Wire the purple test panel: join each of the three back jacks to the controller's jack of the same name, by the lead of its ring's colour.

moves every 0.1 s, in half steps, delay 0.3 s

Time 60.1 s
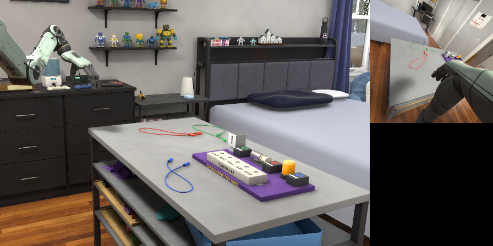C514 R385577721502600509597500476115t519487648i527625649m505626650r484626645e349553639

hold
B502500503
B506500510
B513500519
B519500529
R501502502 B525501538
B529501546
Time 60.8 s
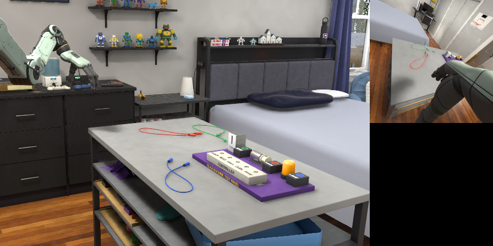C514 R383576723502600509598500479115t519487648i527625649m505626650r484626645e349553641

R498500501 B534502551
B537502556
R500500500 B540502560
B541502562
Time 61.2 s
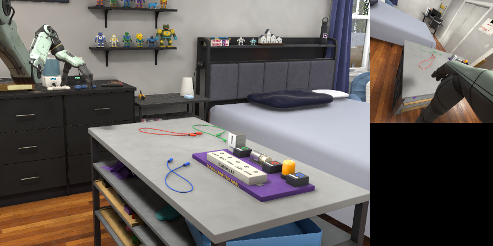C514 R373577731501600509599500490115t519487648i527625649m505626650r484626645e349552644

R500500500 B542503564
R498500499 B541503564
B540503560
B538502555
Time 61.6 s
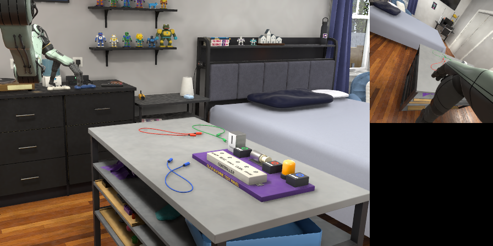C514 R354577743499600509599500511115t519487648i527625649m505626650r484626645e348552654

B535502551
B530502546
B525501539
R499498498 B520501529
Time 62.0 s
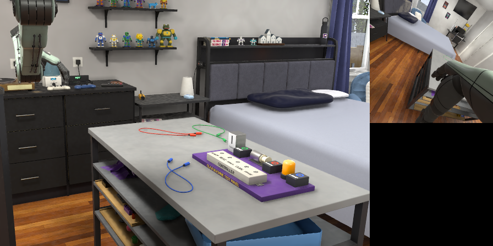C514 R338577749498600509596500527115t519487648i527625649m505626650r484626645e347552659

R502498499 B515501522
B509501513
R502500501
hold
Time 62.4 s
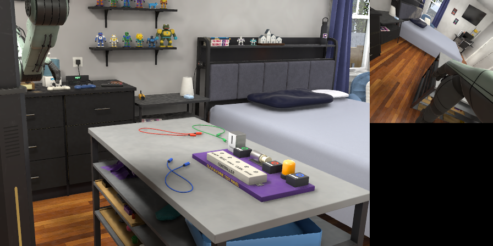C514 R326577751497600508592500538115t519487648i527625649m505626650r484626645e345552664

R499498498
hold
hold
hold
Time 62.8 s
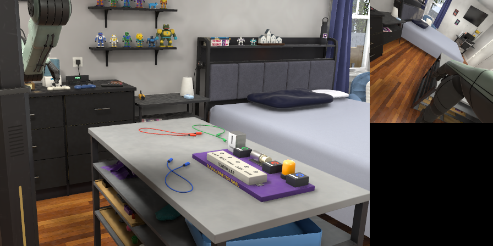C514 R326577752497600508592500539115t519487648i527625649m505626650r484626645e345552665

hold
B500500500
Ri499500500m500496500
Ri497500500m500472496r500482501
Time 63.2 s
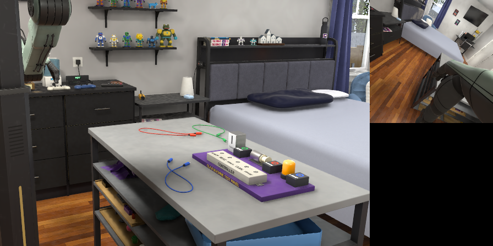C514 R325577752496600508592500539115t519487648i527625649m505626650r484626645e345552665

Ri494500500m501440475r500449490
Ri494500499m502441453r502428457
Rm502464451r503447439
Rm502487472r502479450
